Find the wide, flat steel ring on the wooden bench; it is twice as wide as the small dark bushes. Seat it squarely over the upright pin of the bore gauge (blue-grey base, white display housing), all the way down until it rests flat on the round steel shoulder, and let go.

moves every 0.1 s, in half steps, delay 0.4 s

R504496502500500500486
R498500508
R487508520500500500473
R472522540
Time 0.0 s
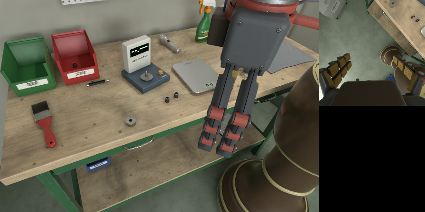C545 R527562312500600500536500593132e618460357

R457536556500500500460
R447546571
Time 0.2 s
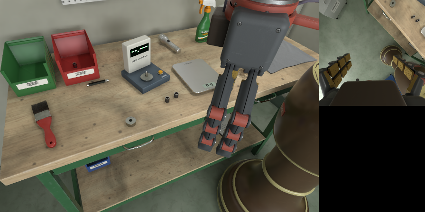C545 R527562312500600500536500593132e618460357

R441550577499500502460
R440550579499500502464
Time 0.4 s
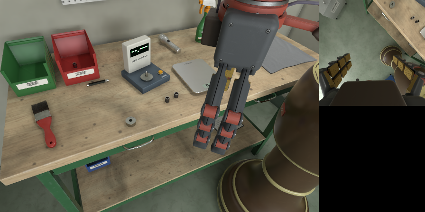C545 R525563314500600500535500593131e617461358

R440550579502500501460
R440550579502500501500
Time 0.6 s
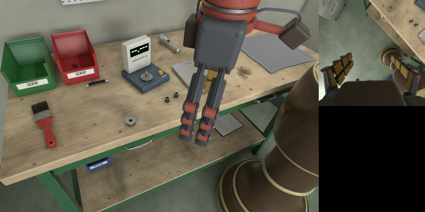C545 R521567319500600500535500594122e613463359

R440552579501500503471
R440552579
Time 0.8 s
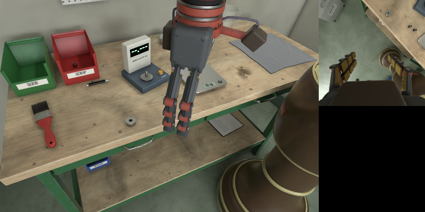C545 R513574329500600499535501593100e608466361

R440552579
R439554576
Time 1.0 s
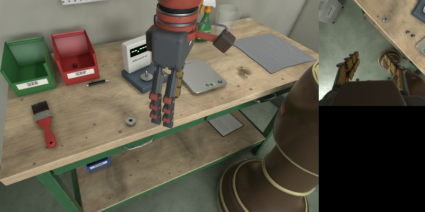C545 R506579337501600500535500594082e602470364

R443560574
R447570567
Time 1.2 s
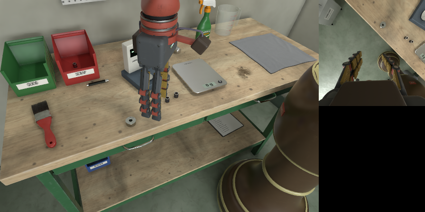C545 R500585345500600500535500594063e596474367

R452578561
R462586550
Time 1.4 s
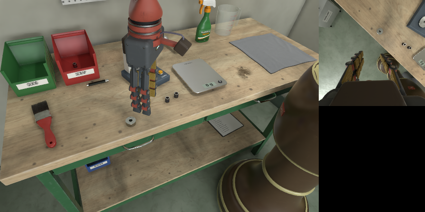C545 R493591353500600500535500594057e591479370

R474588536
R486576522
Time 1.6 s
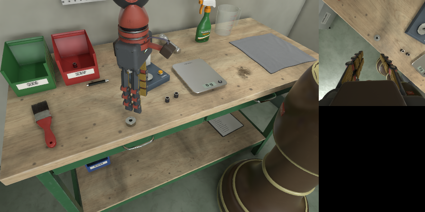C545 R487598361500600500535500594057e585486373

R494554511
R501530503
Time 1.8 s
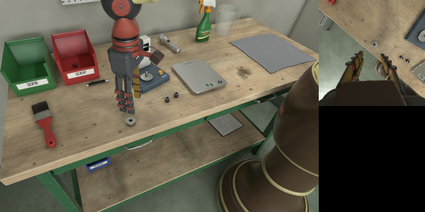C545 R481607367500600500535500594057e579493376

R504514500500500500500
hold
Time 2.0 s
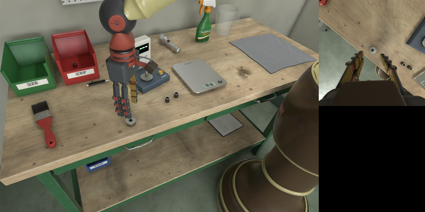C545 R479616370501600500535500594057e575500377

hold
hold
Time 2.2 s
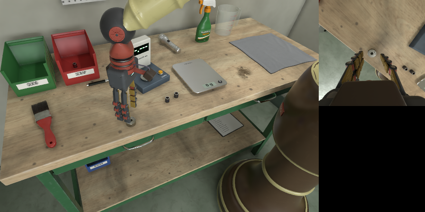C545 R478622371500600500535500594057e573504378

hold
hold
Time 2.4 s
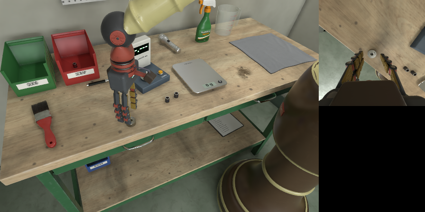C545 R478623371500600500535500594057e573505378

hold
R504494500
R506492501
hold
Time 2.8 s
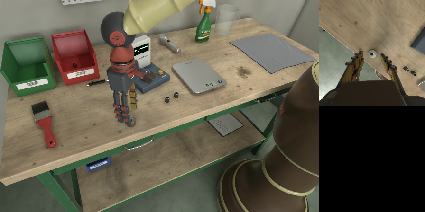C545 R478623371500600500535500594057e572506378

hold
hold
hold
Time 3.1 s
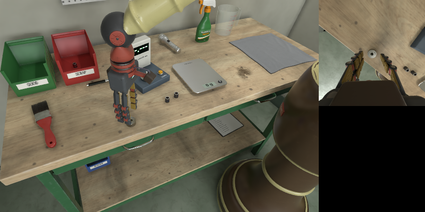C545 R478623371500600500535500594057e573506378

R504508502
R504520502
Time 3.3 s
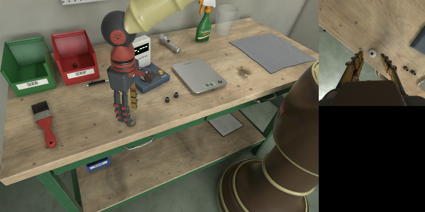C545 R479622371500600500535500594057e573505378

R505530503
R504530502
R504526502
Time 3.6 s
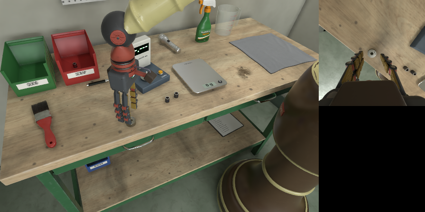C545 R478623371500600500535500594057e573505378

R504518502
R502506501
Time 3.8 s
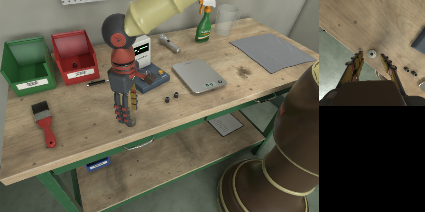C545 R479625371501600500535500594057e572506378

hold
hold
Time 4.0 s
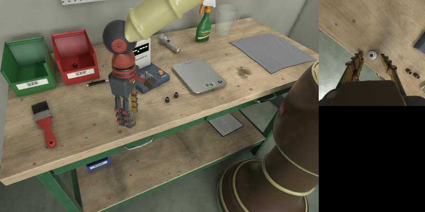C545 R479629371501600500535500594057e571508378

R504496502499500502465
hold
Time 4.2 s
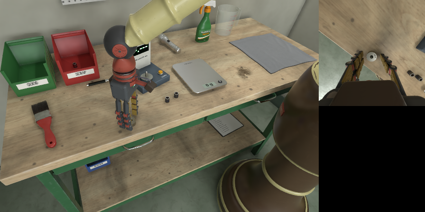C545 R479631371501600500535500594057e571510378

hold
hold
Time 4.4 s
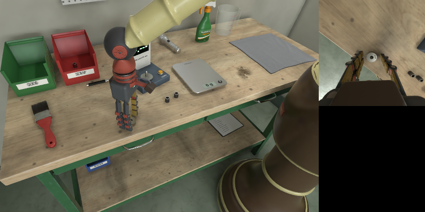C545 R479632371501600500535500594057e571510378

hold
hold
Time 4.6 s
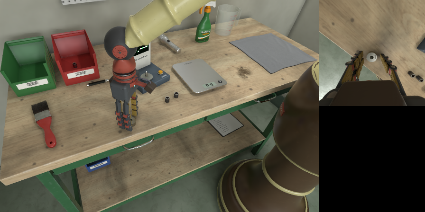C545 R479632371500600500535500594057e571510378

hold
hold
